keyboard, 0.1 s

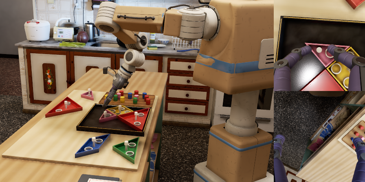R 329 257 1611, 0 100 0, -88 0 -47, 126, tips 0 -74 146, 0 74 147. L -122 492 1332, -51 86 4, 5 -2 100, 29, tips 0 23 146, 0 -22 146. Base. Camera 1430, 1 31 95, 100 -3 0

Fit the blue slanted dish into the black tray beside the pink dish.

B 8 -5 0.0
